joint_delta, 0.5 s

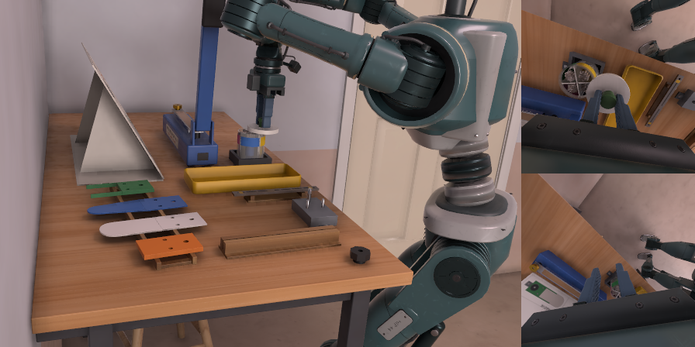R joints 113 35 -102 77 -72 97 117, 532 -210 240, 0 -1 -100, -97 -24 0, 28. L joints 107 14 -106 95 -75 79 -53, 433 9 129, 1 2 -100, -78 63 1, 25. Torso joints 384. Base. Camera -140 1199 438, 41 -85 -32, -89 -45 6

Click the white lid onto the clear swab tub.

L495433491420484516490497 B500500500
